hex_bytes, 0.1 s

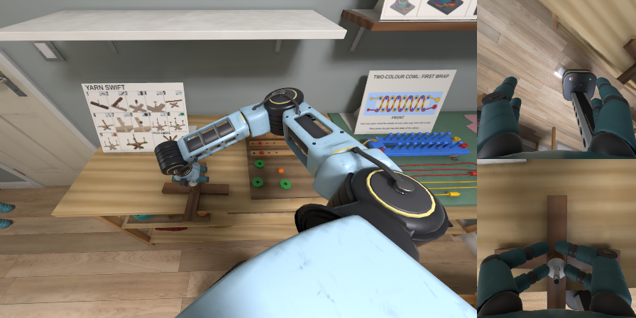R -168 518 335, 0 94 35, 100 1 -1, 5, tips 19 -16 113, 19 5 115, -19 18 112, -19 -18 112. L -497 302 70, 0 100 0, 80 0 60, 112, tips 19 66 131, 19 -66 131, -19 -66 131, -19 66 131. Base. Head -37 51. Camera 584, 0 77 63, 100 0 0

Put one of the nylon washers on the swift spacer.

80080080080080080036480070C8098008CE7F68008AB80F800751809800800800800800800000800800800800800800800800800800800800800800800800800
